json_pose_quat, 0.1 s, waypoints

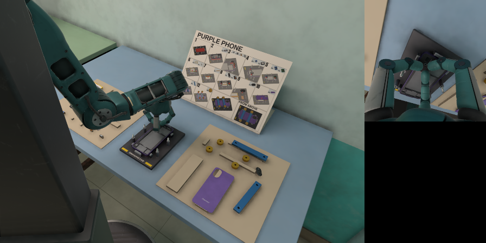R 330 -246 31, 1 0 -100, -62 -78 0, 12, tips 0 -14 136, 13 7 137, -12 7 137. Base. Camera -377 -244 719, 73 -10 -68, -8 -100 6
{"arm": {"position": [0.330, -0.246, 0.031], "rotation": [0.001, 0.944, -0.330, 0.003], "gripper": 0.012, "thumb": [0.000, -0.014, 0.136], "index": [0.013, 0.007, 0.137], "middle": [-0.012, 0.007, 0.137]}, "base": [0.000, 0.000, 0.000]}

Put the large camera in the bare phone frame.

{"arm": {"position": [0.330, -0.246, 0.049], "rotation": [0.004, 0.944, -0.330, 0.004], "thumb": [0.000, -0.014, 0.137], "index": [0.012, 0.007, 0.137]}}
